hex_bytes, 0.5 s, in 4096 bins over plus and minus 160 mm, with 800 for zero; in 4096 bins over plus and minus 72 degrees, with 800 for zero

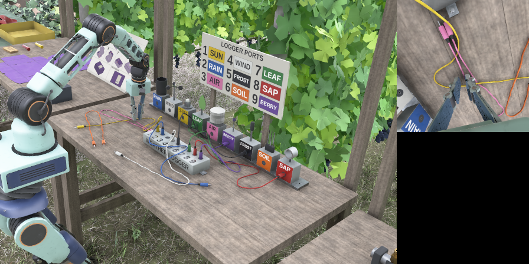R -238 886 1877, -6 99 9, -83 0 -55, 16. Base. Camera 922, 2 45 89, 100 -5 0

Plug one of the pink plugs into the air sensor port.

80B8008C7800800800E32800800800
